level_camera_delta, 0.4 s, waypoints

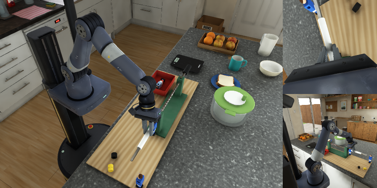R 36 758 550, 5 93 -37, -86 23 46, 20. Base. Camera 899, 0 69 73, 100 -1 0

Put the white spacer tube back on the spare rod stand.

R500501500500500500524 B500500500
